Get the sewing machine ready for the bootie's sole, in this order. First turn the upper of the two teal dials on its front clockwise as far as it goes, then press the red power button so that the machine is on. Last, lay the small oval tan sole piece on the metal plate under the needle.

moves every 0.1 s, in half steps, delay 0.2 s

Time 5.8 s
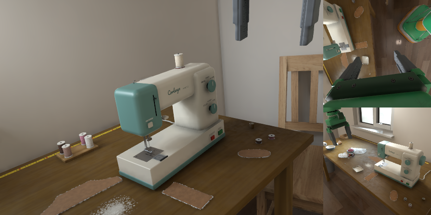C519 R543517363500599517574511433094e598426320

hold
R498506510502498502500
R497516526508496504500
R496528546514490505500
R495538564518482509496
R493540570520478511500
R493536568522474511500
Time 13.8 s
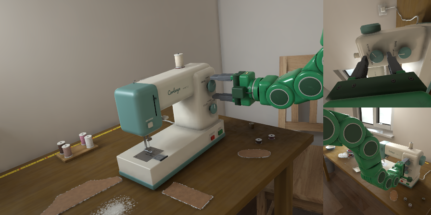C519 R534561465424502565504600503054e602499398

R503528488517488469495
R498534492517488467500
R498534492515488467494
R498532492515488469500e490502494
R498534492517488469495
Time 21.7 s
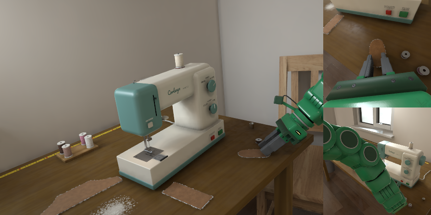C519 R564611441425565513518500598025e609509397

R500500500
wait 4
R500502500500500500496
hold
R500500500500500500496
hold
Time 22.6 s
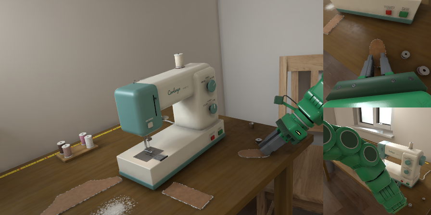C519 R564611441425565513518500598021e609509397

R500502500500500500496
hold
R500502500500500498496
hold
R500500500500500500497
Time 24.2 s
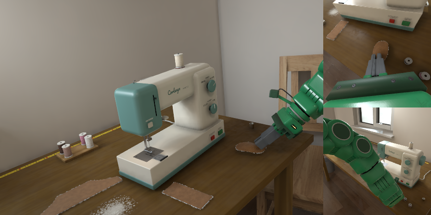C519 R558603437426566515520500598004e604504391

R424470453500522498500e416482395
R422470451500524496500e415488381
R420466453500524496500e423484383
R416464451500524496500e434474397
R416466451500526496500
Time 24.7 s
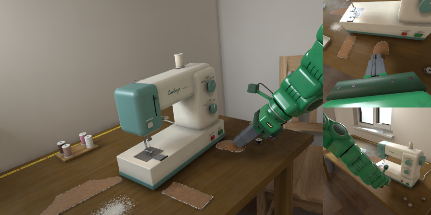C519 R539594425432568528538501592004e584496366

R416470451498524498500
R418478455498520498500
R424488465500516498500
R435500473500512498500
R437508479500508498500
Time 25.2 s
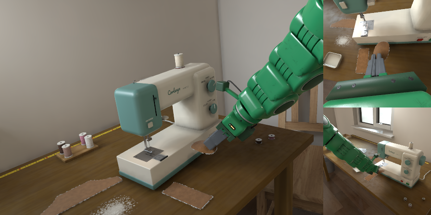C519 R517586413440569540556501583004e570489344

R439510483500506500500
R451508486
R466504489500504500500
hold
R494500498
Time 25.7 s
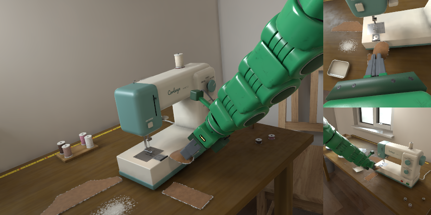C519 R502588408444570543561500579004e561491339

hold
hold
hold
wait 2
R490504508
R481510517498500498500
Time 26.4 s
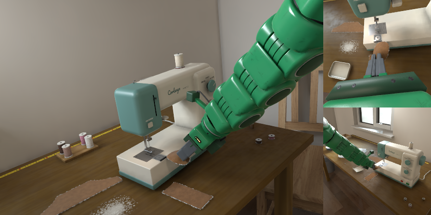C519 R501588408444570544561500579004e561491339

R477514523496500496500
R477514527496500496500
R473506527500500498500
R471502527
R473504527502500504500
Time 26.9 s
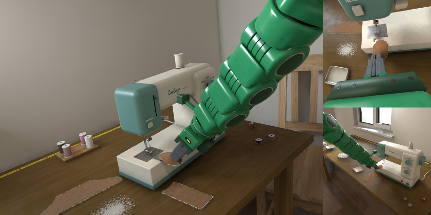C519 R494591414446573542561500579004e559491351

R471500527504500506500
R471496525506500508500
R473496523506500508500
R477500523504500506500
R479500521504500506500
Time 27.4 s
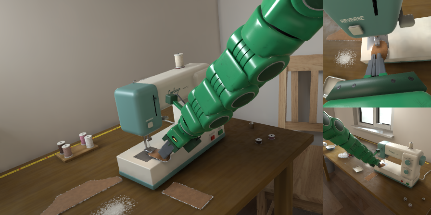C519 R488592420443570544562500579004e557495356

R481500519506500508500
R485504515
R490504508502500504500
hold
hold
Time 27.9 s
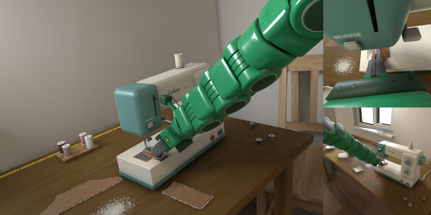C519 R482592425440565547562500579004e557502358

hold
R500500500500500500525
hold
hold
hold
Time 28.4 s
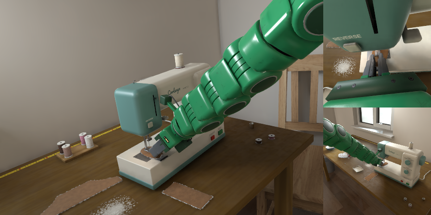C519 R482592426440565547562500579019e558503358

hold
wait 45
R502498498
R506488494
R513476487500500500508
R523466477
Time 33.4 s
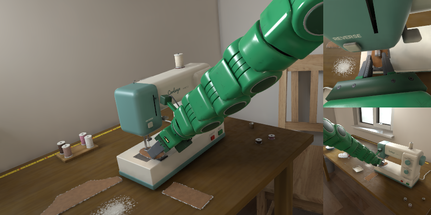C519 R482592425440565547562500579029e558502357

R535460465500500500511e504450454
R548458454
R556458446500500498509
R552458446
R548466452498500498504
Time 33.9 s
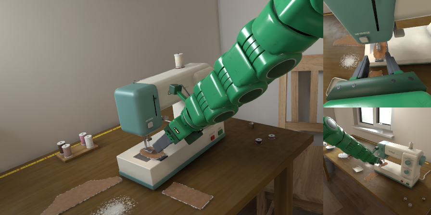C519 R490583418439564547562500579047e560493347

R534474463
R523484477
R511494488
R504498496
hold
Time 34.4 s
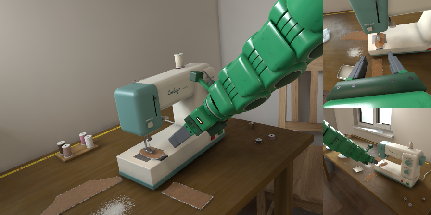C519 R502575407439564547561501579060e564485332

hold
hold
hold
hold
hold
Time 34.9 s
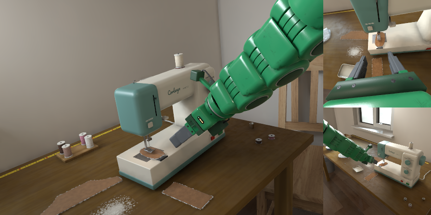C519 R502575407440565546561500579060e564484332

hold
hold
hold
hold
hold
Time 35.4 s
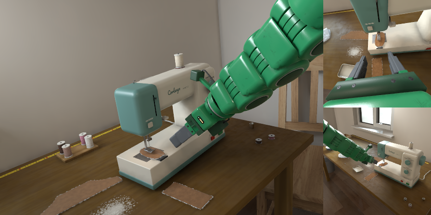C519 R502575407440565546561500579060e564484332

done
